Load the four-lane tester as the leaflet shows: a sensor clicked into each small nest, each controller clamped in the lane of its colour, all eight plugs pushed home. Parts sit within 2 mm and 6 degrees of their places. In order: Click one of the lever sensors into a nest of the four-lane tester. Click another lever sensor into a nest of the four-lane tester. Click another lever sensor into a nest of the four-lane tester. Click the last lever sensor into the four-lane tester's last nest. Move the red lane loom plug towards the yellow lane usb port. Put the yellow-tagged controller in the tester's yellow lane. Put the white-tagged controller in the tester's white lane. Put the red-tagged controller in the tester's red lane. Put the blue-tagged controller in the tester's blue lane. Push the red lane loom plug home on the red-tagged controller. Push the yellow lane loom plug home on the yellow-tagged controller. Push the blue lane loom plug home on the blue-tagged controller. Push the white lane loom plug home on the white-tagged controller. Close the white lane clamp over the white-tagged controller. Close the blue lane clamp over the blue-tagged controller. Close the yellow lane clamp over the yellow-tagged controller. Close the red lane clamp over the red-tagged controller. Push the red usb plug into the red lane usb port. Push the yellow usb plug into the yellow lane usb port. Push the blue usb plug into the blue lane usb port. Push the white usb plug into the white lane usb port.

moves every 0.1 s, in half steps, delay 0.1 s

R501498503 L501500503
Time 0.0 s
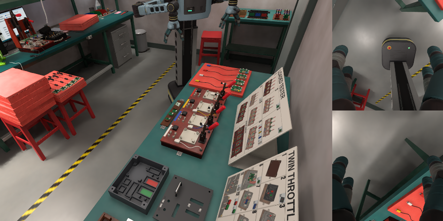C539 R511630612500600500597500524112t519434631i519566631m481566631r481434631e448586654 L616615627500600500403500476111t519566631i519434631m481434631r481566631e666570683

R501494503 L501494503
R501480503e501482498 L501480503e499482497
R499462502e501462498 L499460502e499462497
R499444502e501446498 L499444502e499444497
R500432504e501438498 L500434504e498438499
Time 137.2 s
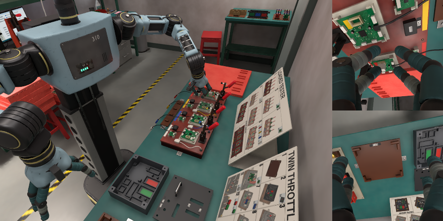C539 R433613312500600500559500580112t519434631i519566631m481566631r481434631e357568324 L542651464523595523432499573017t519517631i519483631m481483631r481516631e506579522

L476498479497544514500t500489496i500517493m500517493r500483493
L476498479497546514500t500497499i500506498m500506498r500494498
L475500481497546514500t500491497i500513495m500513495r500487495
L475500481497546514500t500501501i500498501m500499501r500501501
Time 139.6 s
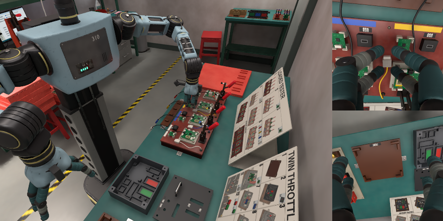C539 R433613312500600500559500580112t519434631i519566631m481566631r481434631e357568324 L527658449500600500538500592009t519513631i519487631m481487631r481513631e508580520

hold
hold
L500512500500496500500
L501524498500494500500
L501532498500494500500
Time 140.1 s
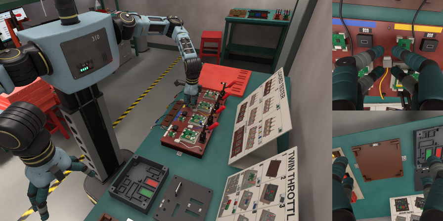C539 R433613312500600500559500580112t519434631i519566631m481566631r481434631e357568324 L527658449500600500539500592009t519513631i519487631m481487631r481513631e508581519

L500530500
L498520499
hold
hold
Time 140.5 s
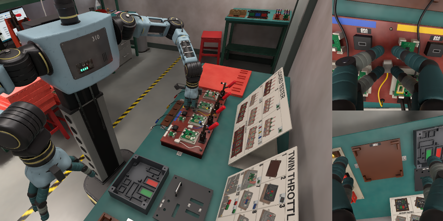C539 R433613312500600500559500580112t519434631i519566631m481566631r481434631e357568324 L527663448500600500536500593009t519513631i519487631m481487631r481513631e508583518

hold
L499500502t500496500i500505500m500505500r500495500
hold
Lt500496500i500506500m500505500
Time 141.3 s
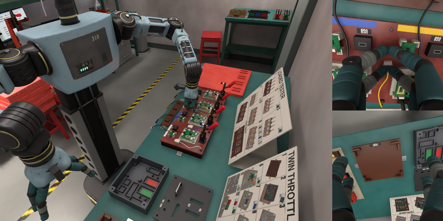C539 R432613312500600500559500580112t519434631i519566631m481566631r481434631e357568324 L527663448500600500536500593000t519507632i519493632m481492632r481509632e508583518

Lt500498498i500506497m500505497r500494497
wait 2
L500494500499494502500
L499486497498488504500t500498499
L500484494500476506500t500499499i500504498
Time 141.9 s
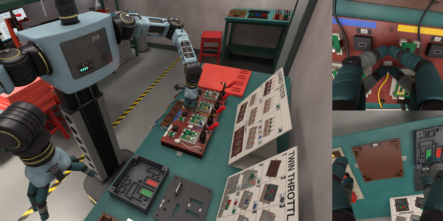C539 R433614312500600500559500580112t519434631i519566631m481566631r481434631e357568324 L527663448500600500535500594000t519507631i519495631m481492631r481509631e508583518

L502484490498468510500
L505488489500460511500
L505492487499454513500
L506494485499452513500
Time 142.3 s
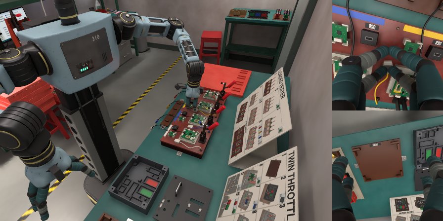C539 R433613312500600500559500580112t519434631i519566631m481566631r481434631e357568324 L528660447495600499518502598000t519508630i519495631m481492631r481509631e509583517

L506496485499452513500r500495498
L506496485499452513500e508500486
L506496485498452514500
L508496486497452512500
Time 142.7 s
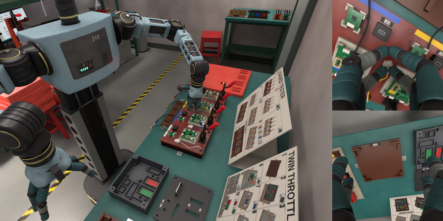C539 R433613312500600500559500580112t519434631i519566631m481566631r481434631e357568324 L529660444488599497491502600000t519508630i519495631m481492631r481509631e510583514

L508496486497452512500
L507498488497452512500
L506498490497452512500
L508498490496450509500
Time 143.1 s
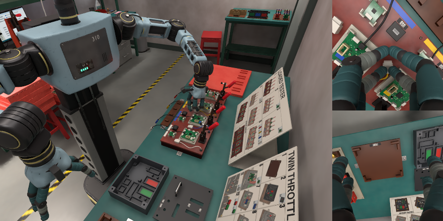C539 R433613312500600500559500580112t519434631i519566631m481566631r481434631e357568324 L530659442483598492468502595000t519508630i519495631m481492631r481509631e510584514

L507498492497450507500
L507498494495450507500
L507498494495450507500
L507500494495452507500
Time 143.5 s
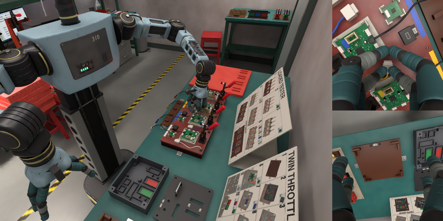C539 R433613312500600500559500580112t519434631i519566631m481566631r481434631e357568324 L531659440481597486444501583000t519508630i519495631m481492631r481509631e510584514

L506500496496452505500
L506500496494450504500
L505500498495450502500
L505500498495450502500
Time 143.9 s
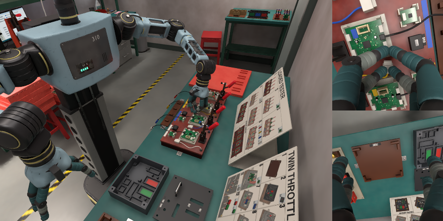C539 R433613312500600500559500580112t519434631i519566631m481566631r481434631e357568324 L533659439483596477421501562000t519508630i519495631m481492631r481509631e508584517

L505500498495450502500
L505500498494450504500
L504502500492452503500
L506502500492452503500
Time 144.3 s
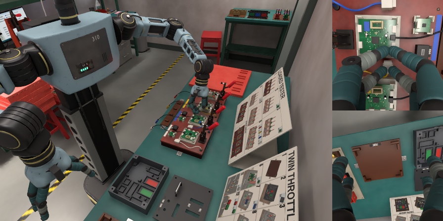C539 R433613312500600500559500580112t519434631i519566631m481566631r481434631e357568324 L534659438488595472409501541000t519508630i519495631m481492631r481509631e507583519

L506504502492456503500
L503508503490466503500
L501510503488476502500
L501508503
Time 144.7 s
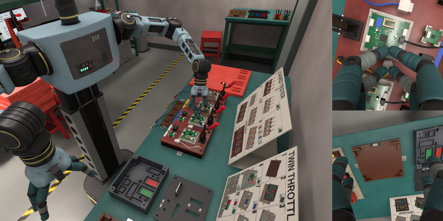C539 R433613312500600500559500580112t519434631i519566631m481566631r481434631e357568324 L535660438494594465402500517000t519508630i519495631m481492631r481509631e506583521

L498506504495494502500
L498504504497498501500
hold
hold
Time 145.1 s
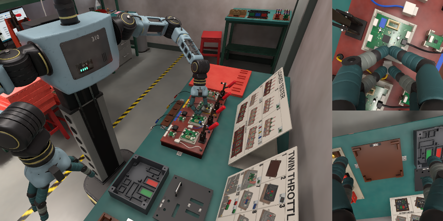C539 R432614312500600500559500580112t519434631i519566631m481566631r481434631e357568324 L535661438495592461401500512000t519508630i519495631m481492631r481509631e505582523

hold
L499502502t500499500i500501499m500504498r500496498
L499500502t500505500i500494500m500497499r500502499
Lt500511501i500487501m500491500r500509500
Lt500512500i500486500m500488500r500511500
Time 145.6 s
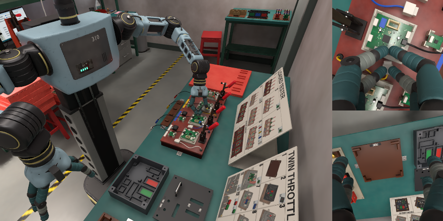C539 R433614312500600500559500580112t519434631i519566631m481566631r481434631e357568324 L535661438495592461401500511006t519513631i519490631m481490631r481511631e505582523

Lt500507500
Lt500503500
Li500498500m500498500
hold
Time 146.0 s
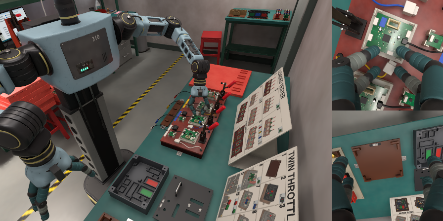C539 R433613312500600500559500580112t519434631i519566631m481566631r481434631e357568324 L535661438495592461401500511023t519520631i519480631m481480631r481519631e505582523

hold
hold
hold
L497498501495504502500
